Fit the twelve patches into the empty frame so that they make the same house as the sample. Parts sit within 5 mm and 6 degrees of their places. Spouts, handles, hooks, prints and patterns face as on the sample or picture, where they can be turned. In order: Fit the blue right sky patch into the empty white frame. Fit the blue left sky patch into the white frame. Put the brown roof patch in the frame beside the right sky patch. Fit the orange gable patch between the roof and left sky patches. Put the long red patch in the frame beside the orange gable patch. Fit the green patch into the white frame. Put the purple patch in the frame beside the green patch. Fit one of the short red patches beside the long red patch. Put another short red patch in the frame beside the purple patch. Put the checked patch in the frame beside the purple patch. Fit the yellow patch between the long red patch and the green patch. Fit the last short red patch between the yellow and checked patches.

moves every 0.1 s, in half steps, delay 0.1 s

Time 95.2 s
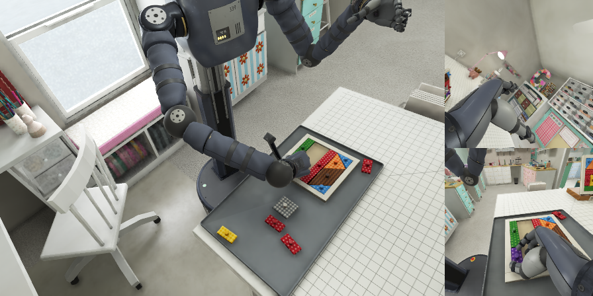C547 R531691405479579557594501533017t515524624i515568626m507543572r490541563l479539558e451632400 L586590435434495425427529562096t515512623i521394624m504394625r487393622l472396602e571666523

R498502499m500501502r500500502l500500502
R498500499t500501500
R498498499r500499502
R498494499
R499486497i500499500
R499474497
R505466498500506500500
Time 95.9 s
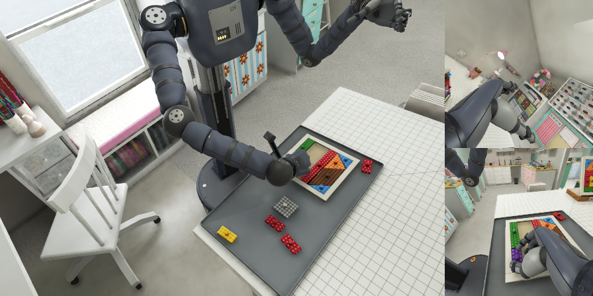C547 R531689405479579557594501533017t515525624i515569626m507544574r490540566l478539560e450631400 L586590435434495425427529562096t515512623i521394624m504394625r487393622l472396602e571666523

R517468496498518499500
R529476493498528499500
R535488493500534500500e495492496
R538498492500536500500e499494497
R538502492498536499500e498496499
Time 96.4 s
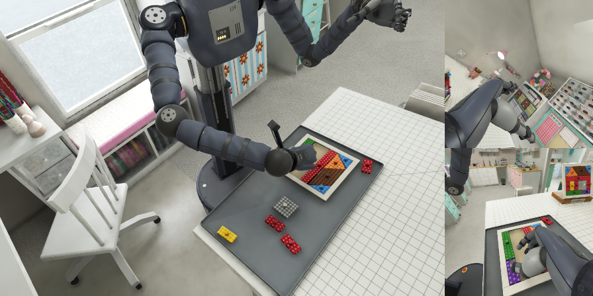C547 R537681404490580559599501515016t515525624i515569626m507544574r490540566l479539560e445628397 L586590435434495425427529562096t515512623i521394624m504394625r487393622l472396602e571666523

R538504492498536499500e501494498
R537502494498538499500e501496498
R537502494498538499500e505494498
R537502494498536499500
R540502493498536499500
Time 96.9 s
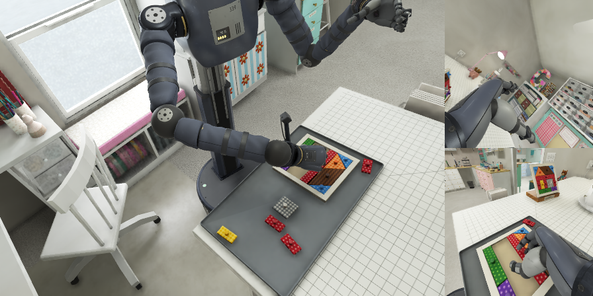C547 R549681402510581558598501481016t515525624i515569626m507544574r490540566l479539560e443627397 L586590435434495425427529562096t515512623i521394624m504394625r487393622l472396602e571666523

R540502493497538501500
R539502495497538501500
R539500495498536499500
R537502494498536499500
R539502495499536502500
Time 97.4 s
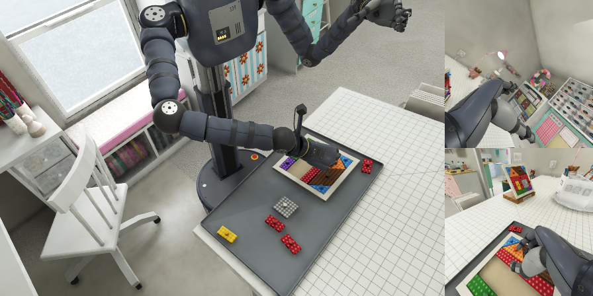C547 R561681401529582550586501449016t515525624i515569626m507544574r490540566l479539560e447621395 L586590435434495425427529562096t515512623i521394624m504394625r487393622l472396602e571666523

R539502495499538502500
R542502494499538502500
R541500491498538499500
R540500493498538499500
R539502495497540501500
